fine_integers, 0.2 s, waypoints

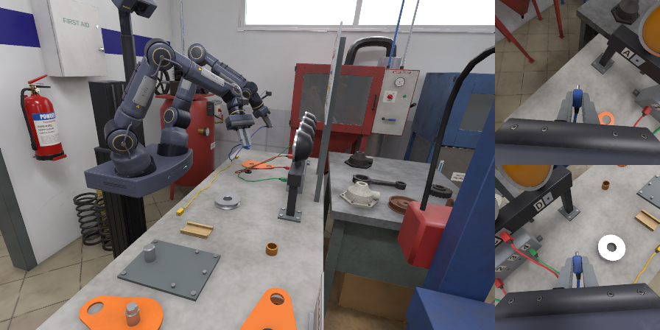R 511 -22 206, 44 -37 -82, -64 -77 0, 15. L 518 399 206, 44 36 -82, 63 -78 -1, 15. Base. Camera 781 -970 490, -25 90 -36, 96 28 4
51083,-2189,20581,26453,-9616,8283,1469,51762,39899,20614,-26548,-9357,-8333,1469,0,0,0

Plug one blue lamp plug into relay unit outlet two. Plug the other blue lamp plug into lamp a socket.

53636,1708,20492,27519,-7507,8735,0,54525,38879,20498,-27572,-7345,-8641,0,-14,-1,-1
